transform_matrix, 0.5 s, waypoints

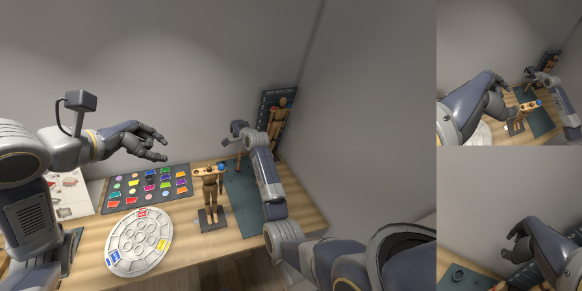R 711 -221 1007, 47 1 -88, 88 2 47, 14, tips 15 26 125, 15 67 126, 6 44 74, -10 40 66, -21 39 59. L 427 52 1243, 0 -70 -71, -100 0 0, 23, tips 15 -20 124, 15 -74 126, 6 -43 74, -10 -40 66, -22 -39 59. Base. Camera 115 -18 1529, 71 -16 -69, -21 -98 0
right matrix: -0.027 0.881 0.472 0.711 1.000 0.024 0.013 -0.221 0.001 0.472 -0.881 1.007; gripper: 0.014; thumb: 0.015 0.026 0.125; index: 0.015 0.067 0.126; middle: 0.006 0.044 0.074; ring: -0.010 0.040 0.066; little: -0.021 0.039 0.059
left matrix: 0.000 -1.000 0.000 0.427 -0.710 0.000 -0.705 0.052 0.705 0.000 -0.710 1.243; gripper: 0.023; thumb: 0.015 -0.020 0.124; index: 0.015 -0.074 0.126; middle: 0.006 -0.043 0.074; ring: -0.010 -0.040 0.066; little: -0.022 -0.039 0.059
base: 0.000 0.000 0.000

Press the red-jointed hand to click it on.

right matrix: -0.025 0.881 0.473 0.711 1.000 0.021 0.013 -0.221 0.001 0.474 -0.881 0.944; little: -0.021 0.040 0.059
left index: 0.015 -0.073 0.126; little: -0.021 -0.039 0.059
